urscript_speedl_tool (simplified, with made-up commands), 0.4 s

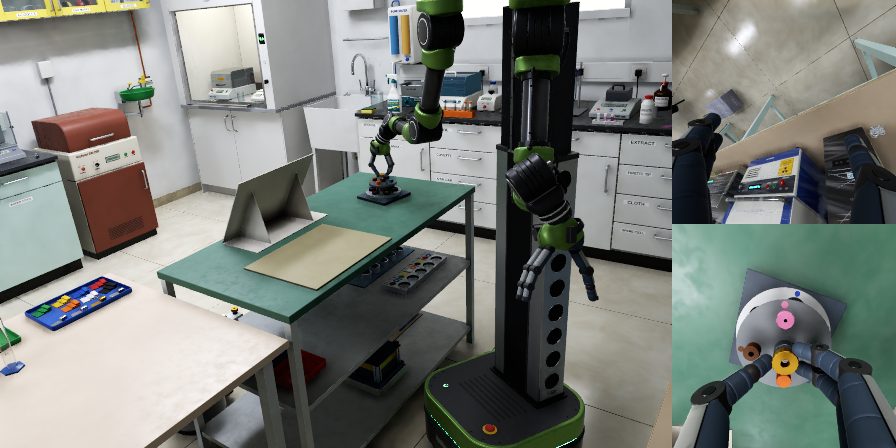R 134 737 2390, 2 100 -1, 91 -2 -42, 20, tips 0 -19 145, 12 17 146, -12 18 147. L 384 581 984, -12 93 -35, 97 19 16, 126, tips 0 75 145, 12 -74 147, -12 -74 147. Base. Camera 848, -4 37 93, 100 9 0

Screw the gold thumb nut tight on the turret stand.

right: speedl(in_tool([0.001, -0.001, -0.001, 0.00, -0.01, 0.43]), a=5)
right: rq_move(215)
right: set_thumb([0.000, -0.007, -0.001])
right: set_index([0.000, 0.003, -0.002])
right: set_middle([0.000, 0.009, 0.002])
left: speedl(in_tool([-0.001, 0.000, 0.001, 0.00, 0.00, 0.00]), a=5)
left: rq_move(0)
left: set_thumb([0.000, 0.000, 0.000])
left: set_index([0.000, 0.000, 0.000])
left: set_middle([0.000, 0.000, 0.000])
set_base([0.000, 0.000, 0.000])
